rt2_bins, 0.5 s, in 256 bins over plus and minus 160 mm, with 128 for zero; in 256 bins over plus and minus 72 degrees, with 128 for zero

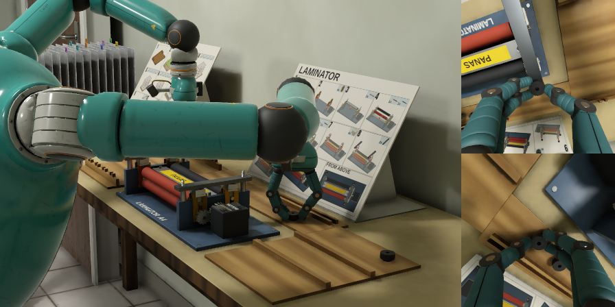R 560 -174 824, 0 0 -100, -72 70 0, 17, tips 0 -18 145, 12 15 146, -12 16 146. L 479 150 915, -1 0 -100, 33 94 0, 15, tips 0 17 145, 12 -17 146, -12 -14 145. Base. Camera -274 -1378 1308, 48 84 -24, 87 -50 0

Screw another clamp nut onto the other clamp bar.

0 123 132 165 128 128 139 255 128 130 128 128 128 129 128 125 128 128 128 128 128 128 128 255 128 128 128 128 128 128 128 128 128 128 128 128
